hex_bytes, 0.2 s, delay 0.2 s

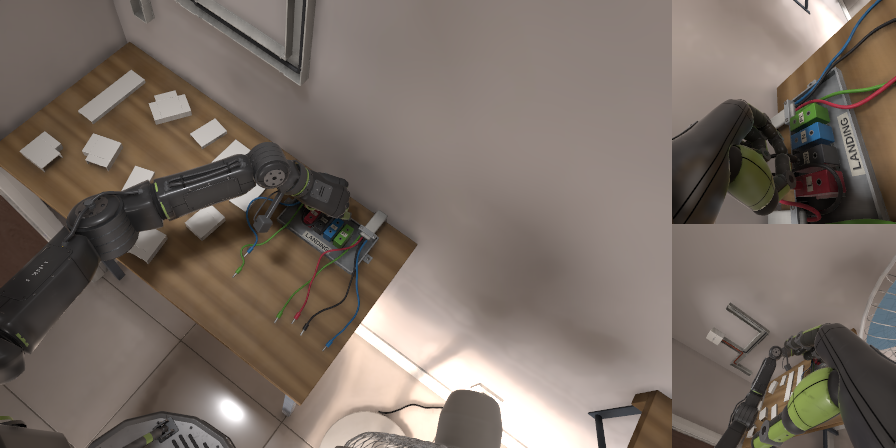R 32 658 -78, -68 1 73, 73 1 68, 96, tips 15 -12 123, 21 106 124, 4 106 125, -13 107 122, -28 104 102. L 101 994 484, 18 95 26, -94 9 33, 0, tips 18 -41 103, 19 -53 105, 7 -44 67, -10 -40 60, -21 -39 55. Base. Camera 1043, 10 90 41, 99 -11 0

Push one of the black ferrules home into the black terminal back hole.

7FF804800800800800000800800800800800800800800800800800800800800800800800800800800800FFF8008008008008008008007F77F08017F87F17FD7F37EF800800800
